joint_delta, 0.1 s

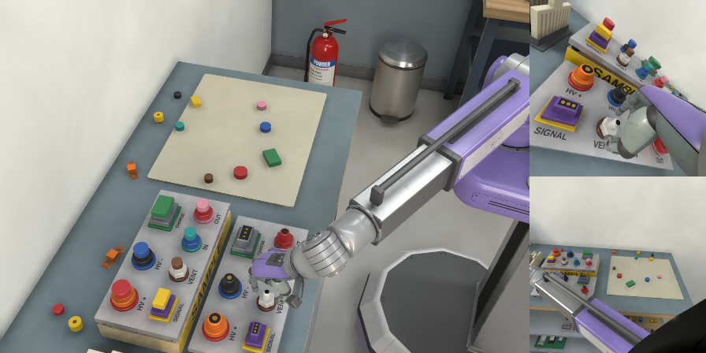R joints -64 88 197 -36 -78 78, 457 609 64, 0 0 -100, 99 -15 0, 21, tips 15 20 122, 15 75 123, 6 36 86, -8 31 74, -18 31 66. Torso joints 696. Base. Camera 230 1204 1086, 25 -64 -72, -93 -38 1

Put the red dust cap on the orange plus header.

R502522499503484485502t500498500i499502500m500501501r500501502l500501504 B500500500
